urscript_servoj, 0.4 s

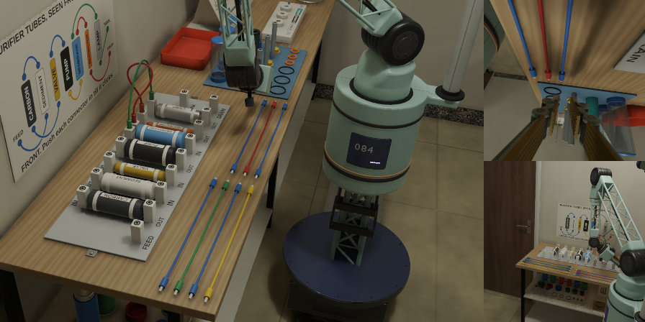R joints 55 46 143 -62 51 11, 20 -385 88, -83 -1 -56, 1 -100 1, 24. Torso joints 155. Base. Camera 1765 -29 1075, -79 -18 -59, -26 96 5
servoj([0.9522, 0.8110, 2.4999, -1.0750, 0.8925, 0.1915])
rq_move(221)
set_torso([0.155])
set_base([0.000, 0.000, 0.0000])

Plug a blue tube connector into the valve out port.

servoj([0.9296, 0.8773, 2.5012, -1.0699, 0.9163, 0.2410])
set_base([0.000, 0.000, 0.0001])
